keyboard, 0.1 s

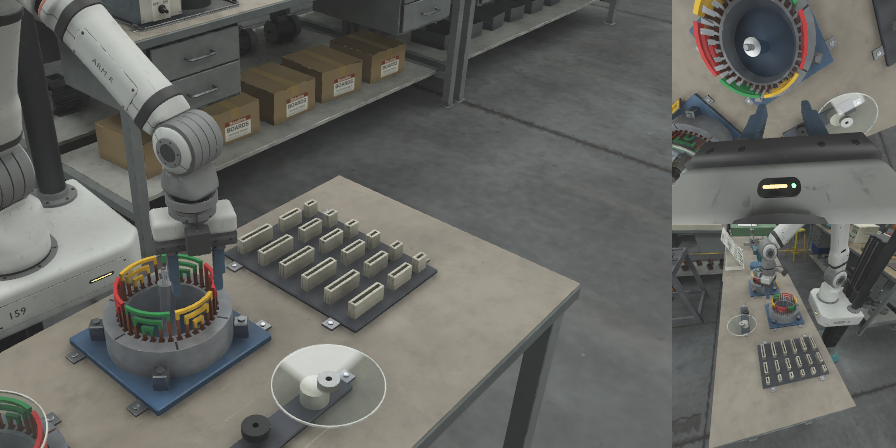R -179 655 863, -1 100 -1, 95 2 33, 49. Camera 1675, 2 54 84, 100 -3 0

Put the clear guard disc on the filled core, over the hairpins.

> d23 f7 s7
